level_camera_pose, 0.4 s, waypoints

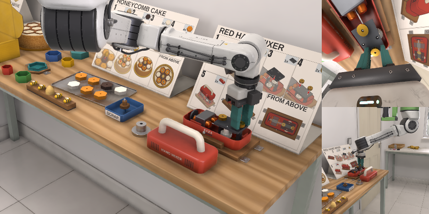R 253 634 1086, 1 100 0, 83 0 56, 31. Base. Camera 722, 2 48 88, 100 -3 0
R563658521501600500583500556031 B500500500

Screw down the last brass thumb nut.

R563659521500600500582500557000
